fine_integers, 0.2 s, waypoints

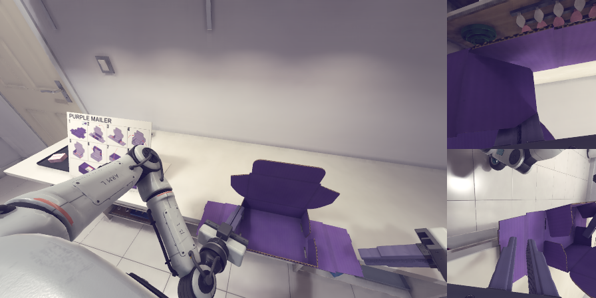R 452 -254 56, -15 72 -68, -2 69 73, 16. L 429 112 50, 93 -2 -36, 2 100 0, 2. Base. Head 26 38. Camera 147 38 549, 71 35 -62, 44 -90 0
45235,-25438,5588,1217,-27613,-11898,1647,42928,11206,5013,186,19365,-159,171,0,0,0,4543,6649

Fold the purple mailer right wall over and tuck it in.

44893,-28136,3117,3008,-28102,-11736,1247,42943,11173,4838,180,19324,-158,0,-2,-3,-2,4538,6648
